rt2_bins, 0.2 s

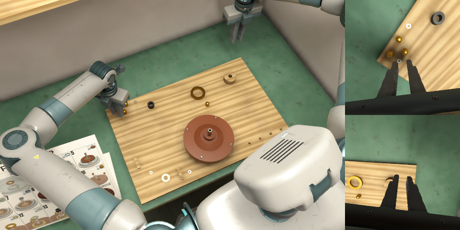R 680 -328 177, 0 0 -100, -9 -100 0, 19. L 633 208 60, 0 0 -100, -72 -69 1, 21. Base. Camera 21 214 1128, 42 -16 -89, -41 -91 -3

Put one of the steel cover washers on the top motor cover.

0 128 128 128 128 128 128 218 129 129 127 128 128 128 213 128 128 128
